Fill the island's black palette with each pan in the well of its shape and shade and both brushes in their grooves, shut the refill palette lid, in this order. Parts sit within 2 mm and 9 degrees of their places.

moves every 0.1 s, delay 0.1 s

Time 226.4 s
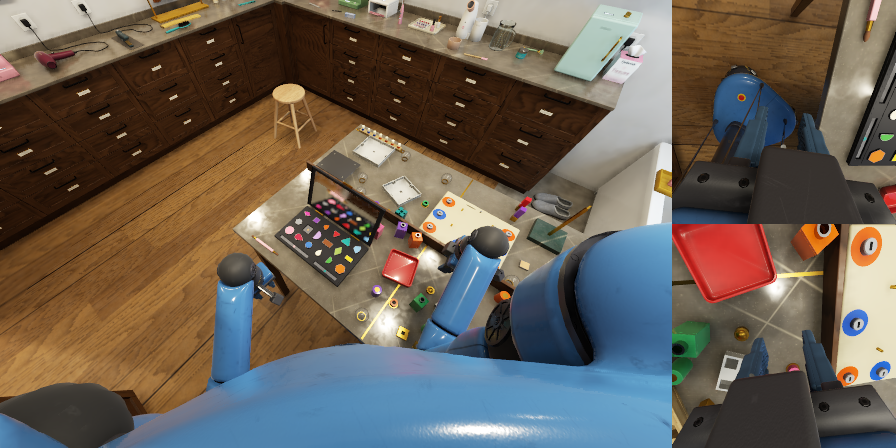C557 R590676329501598521554482582042e549650254 L446682309501599512571491570037e444649228

R563503507496501496500 L500501496
R563503507495500497500 L500501500
R563503507495500498500
R563503506493500500500
R563502506492500502500
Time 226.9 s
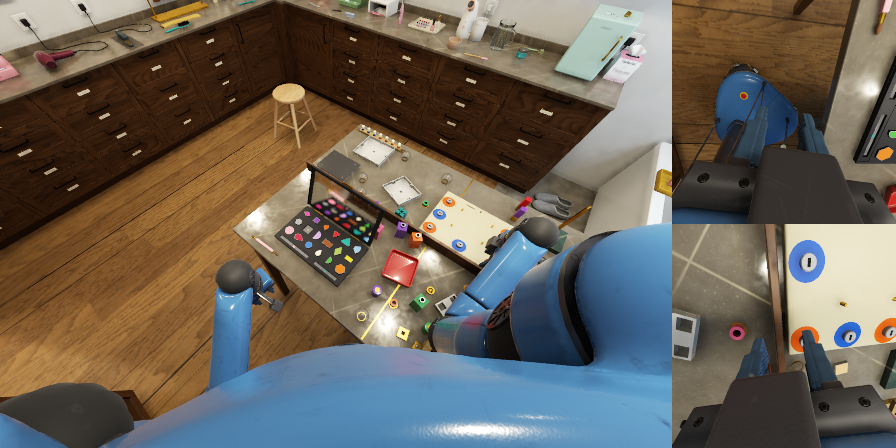C558 R625678332505599513554487583042e565647271 L446682306501599512571491570037e444648223

R562502507493500503500
R562502507494500502500
R560502507495500501500
R556501506497499500500
R542500505
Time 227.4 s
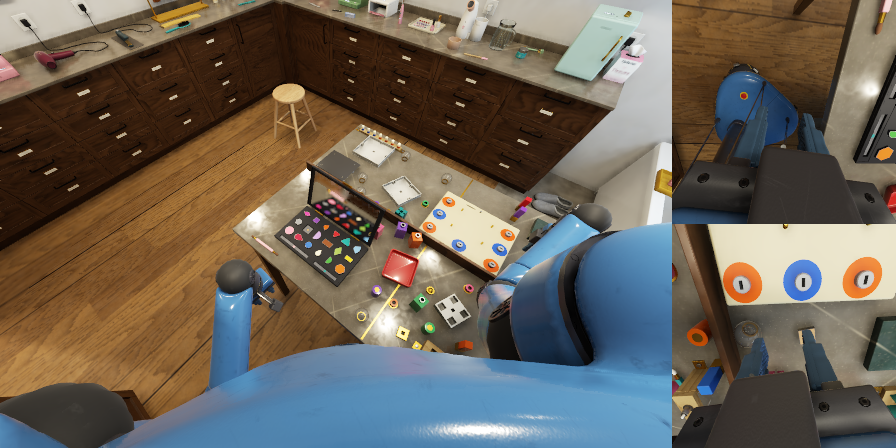C557 R658680335499600501553499585042e592634287 L446682306500599512571491570037e444648224

R527500503
R513500502
hold
hold
R500499501499500499500
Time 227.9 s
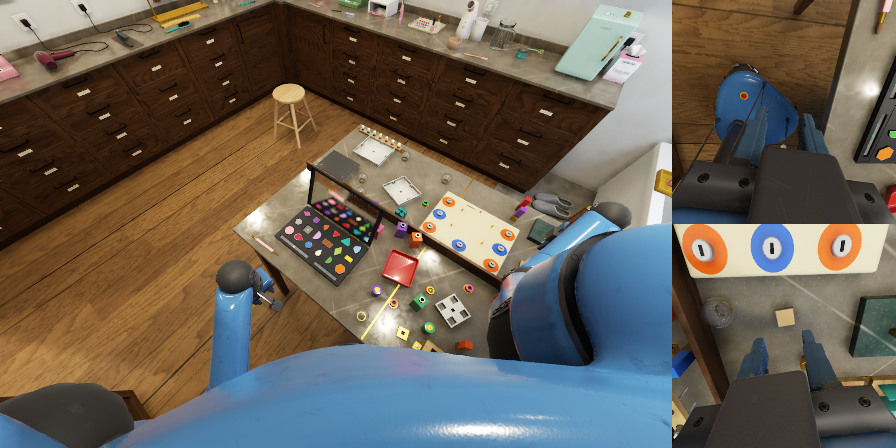C557 R669680336500600501553499585042e602625291 L446682307500599512571492570037e444648224

hold
R500500500
hold
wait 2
L500500499
hold
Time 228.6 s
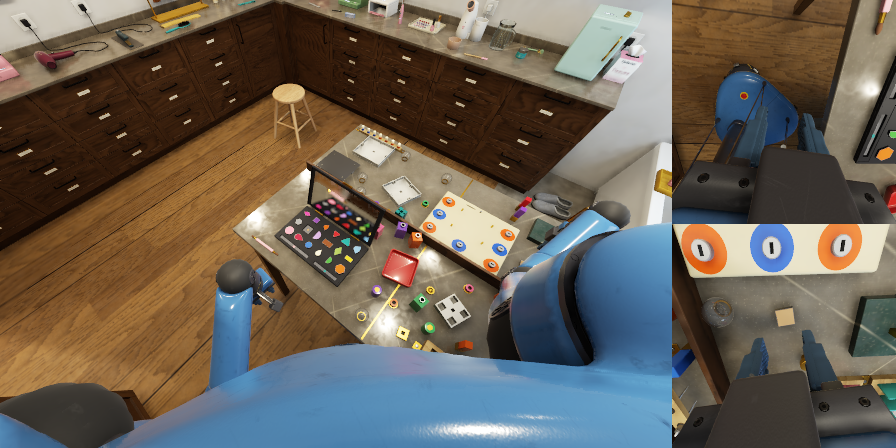C557 R669680336501600500553500585042e602625291 L446682307500599512571492570037e444648224

hold
L500499500
hold
R500504500
R501511500500501500500
R502522500
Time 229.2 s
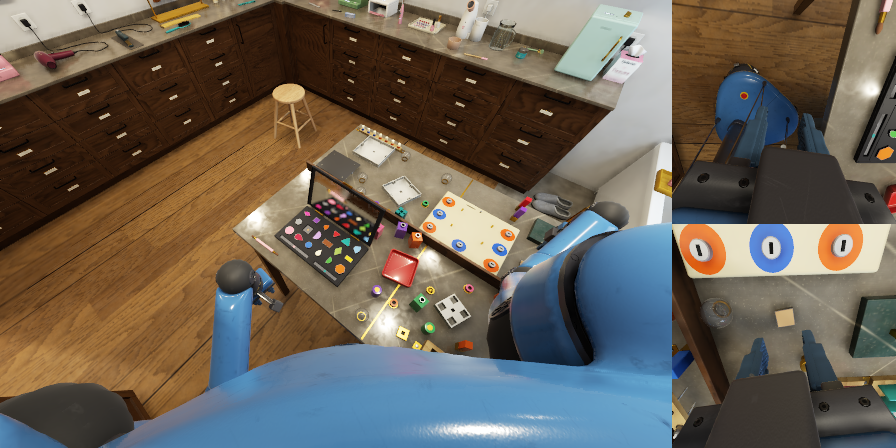C557 R669682336501600500553500585042e602625291 L446682306500599512571492570037e444648224

R502534501
R501537500
R500531500
R500522500
R500514500
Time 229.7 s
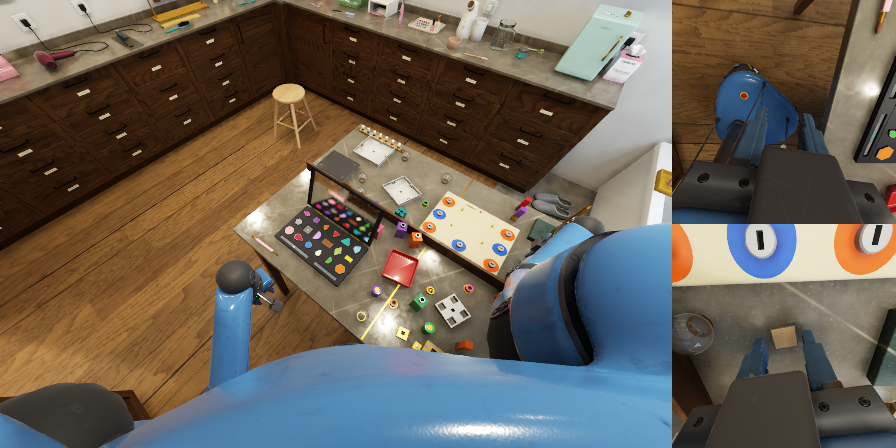C557 R669699336500600500554500584042e604623292 L446682306500599512571492570037e444648223

R500507500
R500502500
hold
hold
R500500500500501500484
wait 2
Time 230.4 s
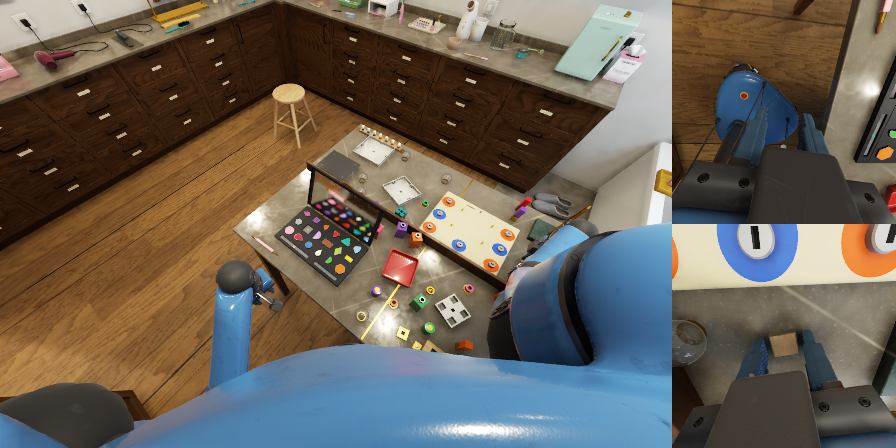C557 R669701336500600500554500584042e605622293 L446682306500599512571492570037e444648224

hold
hold
hold
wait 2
R500499499500500500496
hold
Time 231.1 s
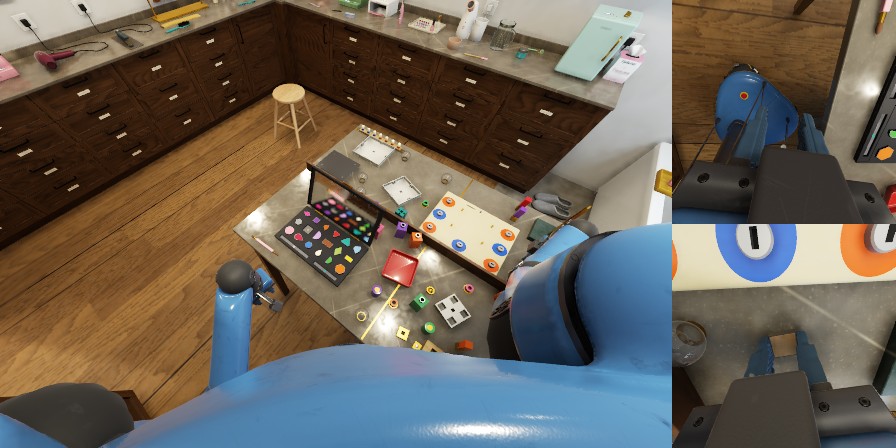C557 R669701336500600500554500584029e605622293 L446682306500599512571492570037e444648224

hold
hold
R500487500
R499472501
R496459500
R491452500
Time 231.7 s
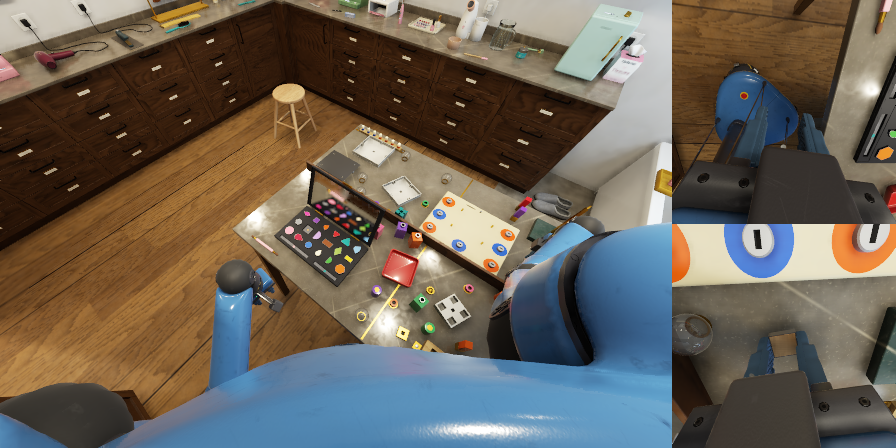C557 R669695336501600500554500584029e603624292 L446682306500599512571492570037e444648223

R475462500
R457478501
R444492502501501500500
R437498503502501499500
R433500503503501497500
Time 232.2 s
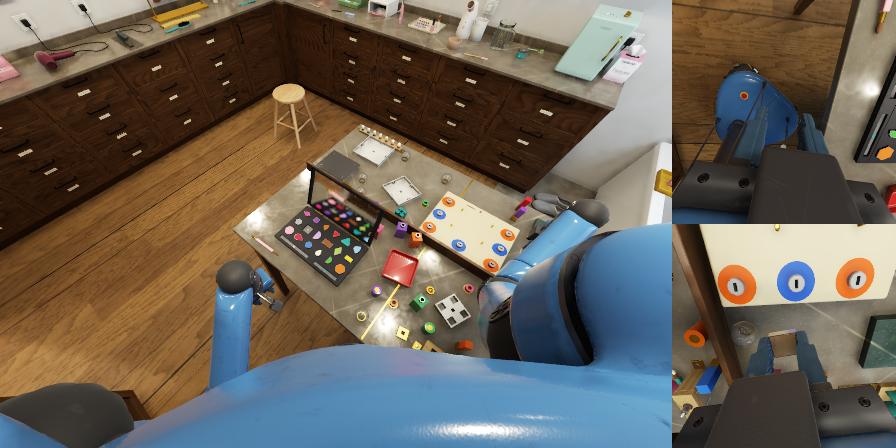C557 R652679337502600501555498584029e590635288 L446682306500599512571492570037e444648224

R433499503505501496500
R434499503506501497500
R434500503505501499500
R434501504504501500500
R434500505504501501500
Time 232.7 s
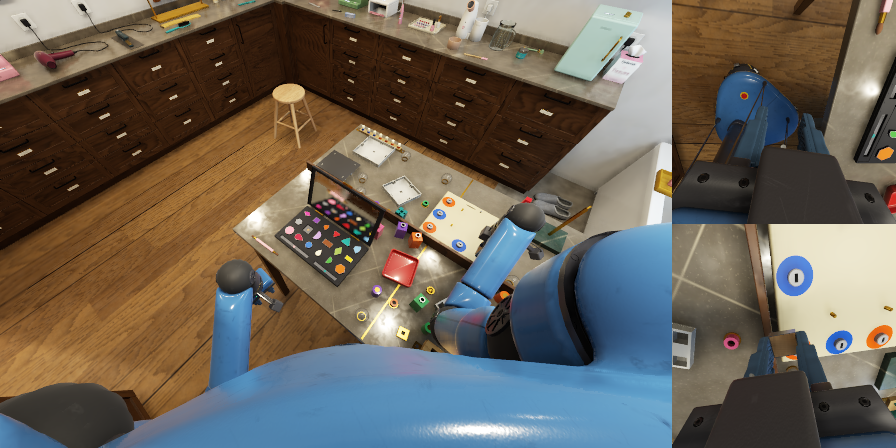C557 R616678339508599509556487582029e565647275 L446682306500599512571492570037e444648224

R434500505504501502500
R434500505503501503500
R434500504502501503500
R433500504502501504500
R433500506501501505500
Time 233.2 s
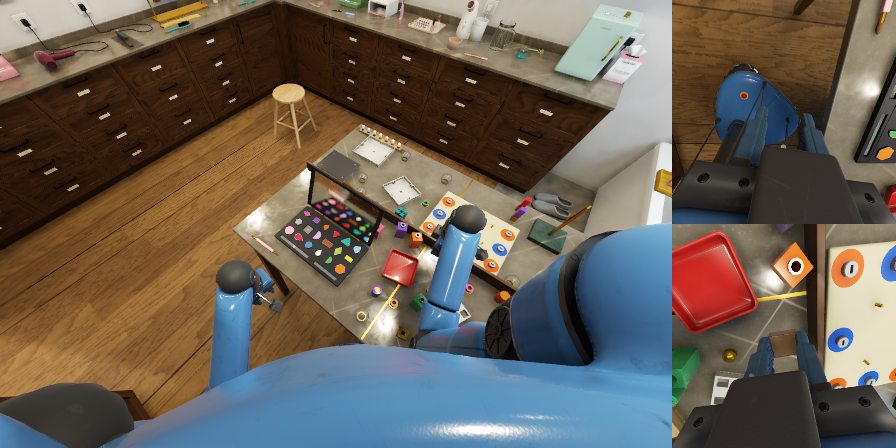C557 R581678342507599515558484580029e553649263 L446682306500599512571492570037e444648224

R434501507501501505500
R434502507500501505500
R434502508499501504500
R434502510498501504500
R434503512498501504500
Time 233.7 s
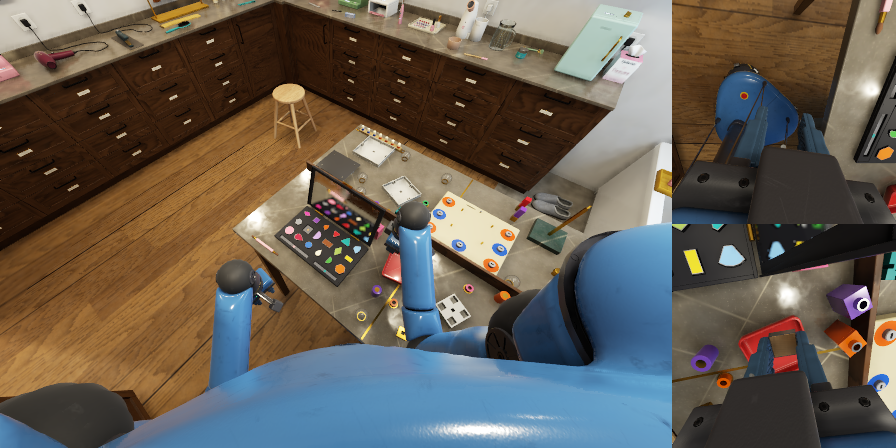C557 R545678346500599516561487578029e550649262 L446682306500599512571492570037e444648224

R435505514496501503500
R436506516494501502500
R438508520493501500500
R439511525493501498500
R441513530494501498500
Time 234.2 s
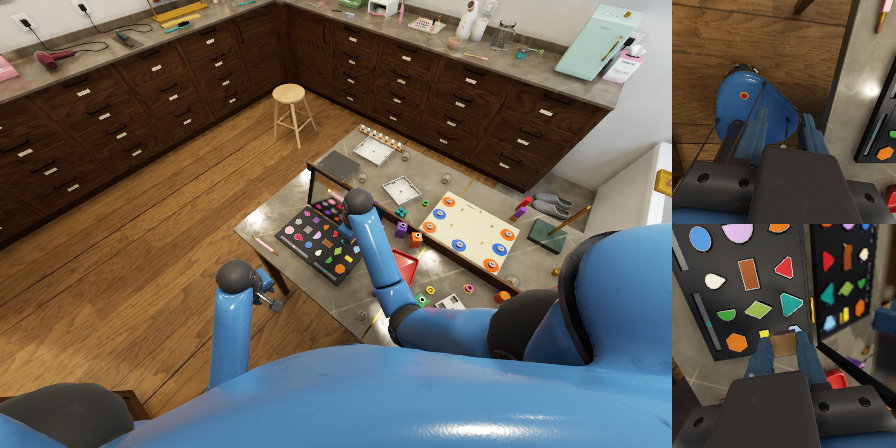C557 R510681354498600508563495578029e541646280 L446682306500599512571492570037e444648224

R444514533495501499500
R447514533
R451512530500501500500
R462508522
R475505514
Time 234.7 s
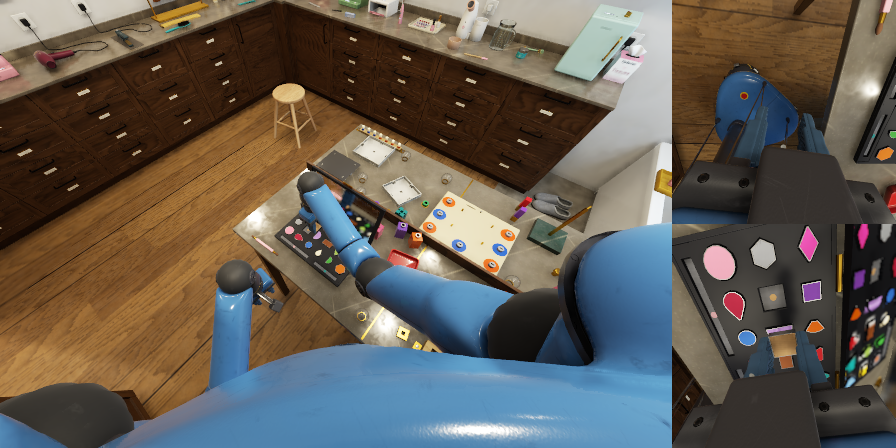C558 R481688371501600500564500577029e522631303 L446682306500599512571492570037e444648223

R488502507
hold
R500500499
hold
R500501500
